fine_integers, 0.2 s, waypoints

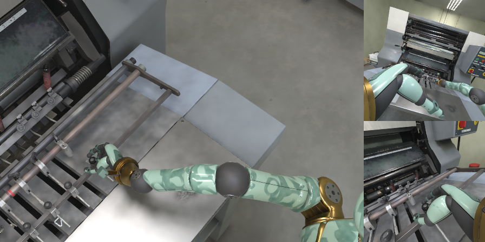R 594 -363 1060, 80 -4 -60, -15 -98 -13, 18, tips 13 18 104, 13 60 105, 5 37 62. L 380 78 1346, -25 -86 -46, -95 30 -5, 81, tips 13 10 103, 18 -89 104, 3 -89 105. Camera 429 125 2176, -6 -46 -88, -100 10 2
59391,-36280,105979,-27455,2970,-13816,1754,1301,1840,10397,1268,6001,10505,549,3707,6228,37994,7757,134602,12453,-17548,8200,8060,1268,1026,10333,1784,-8897,10428,342,-8946,10526

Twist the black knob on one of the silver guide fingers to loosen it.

59340,-36510,105596,-28438,5475,-13742,1736,1308,1800,10433,1283,5989,10525,547,3715,6247,37988,7688,134599,12444,-17538,8198,8060,1267,1025,10333,1784,-8897,10428,342,-8946,10526
